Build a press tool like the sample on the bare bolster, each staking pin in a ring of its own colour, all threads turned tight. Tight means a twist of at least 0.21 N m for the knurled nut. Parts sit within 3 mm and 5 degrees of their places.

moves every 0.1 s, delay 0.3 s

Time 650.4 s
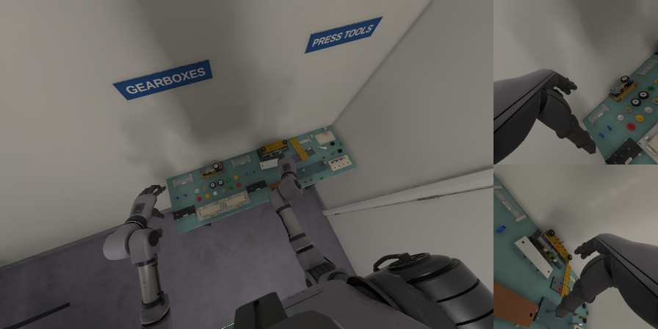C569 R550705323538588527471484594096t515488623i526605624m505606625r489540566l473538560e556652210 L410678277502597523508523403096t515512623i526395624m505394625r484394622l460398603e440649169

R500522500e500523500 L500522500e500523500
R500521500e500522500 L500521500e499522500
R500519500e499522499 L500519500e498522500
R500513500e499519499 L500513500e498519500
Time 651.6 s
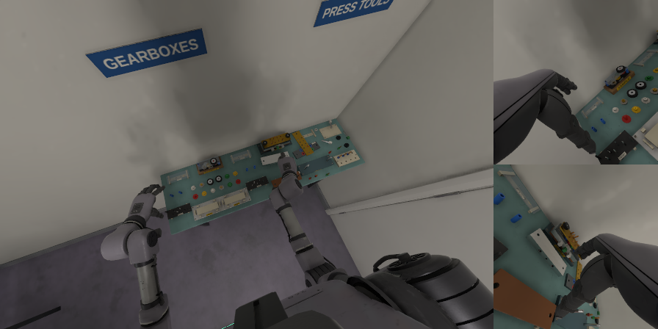C569 R555706323538588527469484594096t515488623i526605624m505606625r489540566l473538560e563655210 L415679275501597523510523403096t515512623i526395624m505394625r484394622l460398603e446652167

R507499490489498514500t500510501i499490500m500490500
R506499490489497513500t500510500i499490500m500490500
R506499490489497513500t500511500i499490500m500489500
R507499490489498513500t500509501i500496501m500495500r500500499l500500499
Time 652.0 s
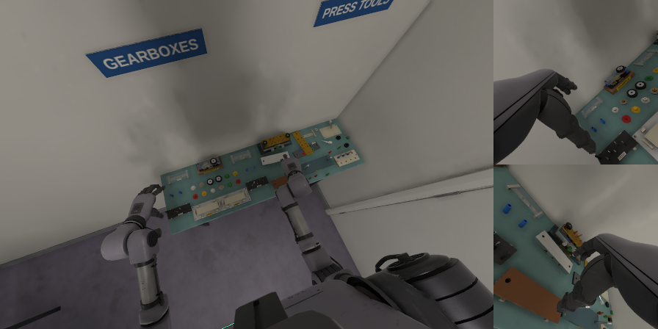C569 R557706319524595518469489595088t515495624i525598626m505599625r489540566l473538560e568655209 L416679274501597523510523403096t515512623i526395624m505394625r484394622l460398603e446652167

R506499491490498513500t500501500i500501500m500499500r500501500l500500499
R504499494494499508500t500501500i500499500m500498500l500499500 L500500500
Rt500512499i500495499m500493499r500500499l500500499
R499501499499500501500t500499500i500502500m500499500r500499500l500500501
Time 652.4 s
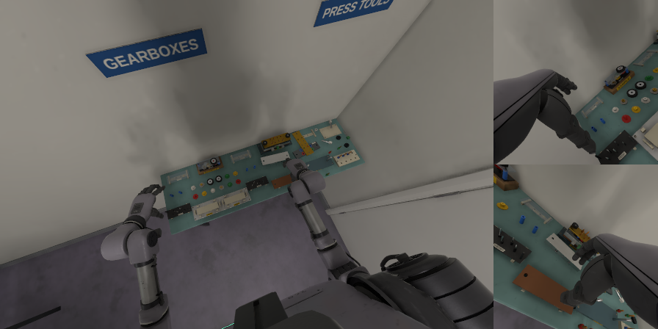C569 R558705315505600504467498594066t515507625i524588626m505588625r489540566l473538559e580654211 L415679274501597523510523403096t515512623i526395624m505394625r484394622l460398603e446652167

Rt500497500i500500499m500501501
Rt500496500i500499500m500501501r500500501l500500501
Rt500499500i500498500m500501500
Rm500500499
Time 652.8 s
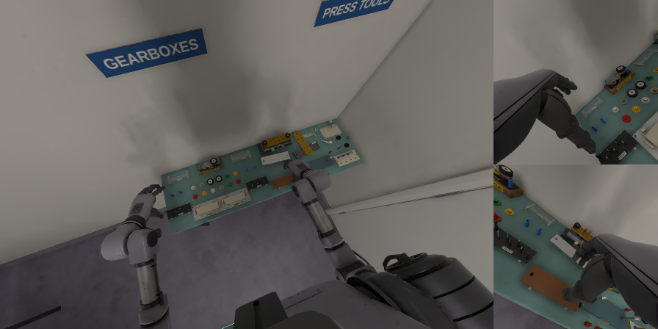C569 R559705313500600500466500594061t515510625i524588626m505585625r489540565l473537559e586653212 L415679274501597523510523403096t515512623i526395624m505394625r484394622l460398603e446652167

R500505500
R501515500
R502527500
R502538500
R502540500
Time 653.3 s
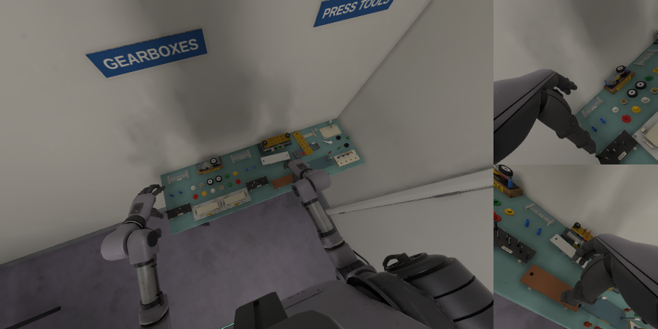C569 R559706313500600500466500594064t515508625i524586626m505586625r489540566l473538560e586653212 L415679274501597523510523403096t515512623i526395624m505394625r484394622l460398603e446652167

R501533500
R501521500
hold
R500502500
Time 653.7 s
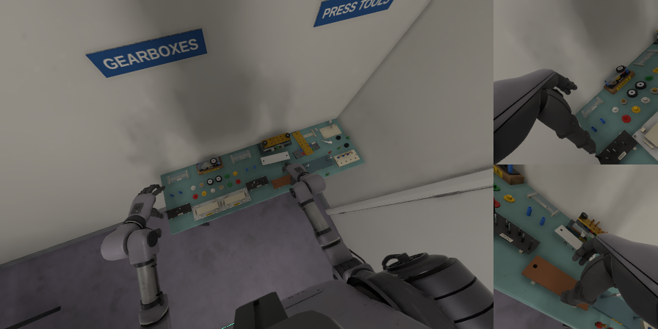C569 R560720313500600500466500594064t515508625i524586626m505586625r489540566l473538560e584654214 L415679274501597523510523403096t515512623i526395624m505394625r484394622l460398603e446652167

hold
hold
R500507500
R500514500
